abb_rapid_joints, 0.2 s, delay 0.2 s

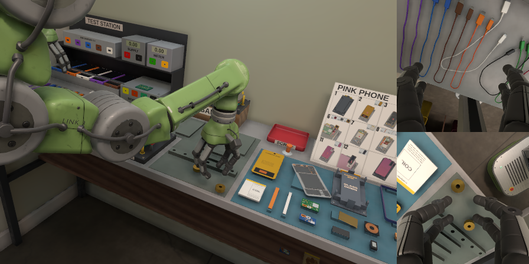R joints 11 -23 79 47 133 130 -25, 473 -274 52, 0 0 -100, -83 55 1, 34, tips 18 -25 146, 18 25 146, -18 25 146, -18 -25 146. L joints 34 10 75 22 129 137 -146, 496 479 146, 0 0 -100, 50 -87 0, 126, tips 18 74 147, 18 -74 147, -18 -74 147, -18 74 147. Torso joints 744. Base. Camera -122 -545 498, 77 43 -46, 54 -84 11
T_ROB_R: MoveAbsJ [11.3,-22.8,78.8,47.2,133.2,130.0,-24.6], vmax, fine, tool0;
T_ROB_R: g_MoveTo 33.8;
T_ROB_R: Set_thumb [18.1,-24.8,146.2];
T_ROB_R: Set_index [18.4,25.1,146.2];
T_ROB_R: Set_middle [-18.4,24.5,146.1];
T_ROB_R: Set_ring [-18.4,-25.0,146.4];
T_ROB_L: MoveAbsJ [34.2,9.5,75.2,22.4,128.6,136.5,-145.9], vmax, fine, tool0;
T_ROB_L: g_MoveTo 126.1;
T_ROB_L: Set_thumb [18.4,74.0,146.6];
T_ROB_L: Set_index [18.4,-74.1,146.5];
T_ROB_L: Set_middle [-18.4,-74.1,146.5];
T_ROB_L: Set_ring [-18.4,74.1,146.5];
Set_torso [744.2];
Set_base [0.0,0.0,0.0];

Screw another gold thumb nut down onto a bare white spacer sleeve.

T_ROB_R: MoveAbsJ [13.4,-22.7,77.6,46.0,135.4,125.8,-32.8], vmax, fine, tool0;
T_ROB_R: g_MoveTo 33.6;
T_ROB_R: Set_thumb [18.1,-24.6,145.9];
T_ROB_R: Set_index [18.4,24.8,146.1];
T_ROB_R: Set_middle [-18.4,24.2,146.0];
T_ROB_R: Set_ring [-18.4,-24.7,146.0];
T_ROB_L: MoveAbsJ [34.2,9.5,75.3,22.4,128.6,136.5,-145.9], vmax, fine, tool0;
Set_base [0.1,0.0,0.0];
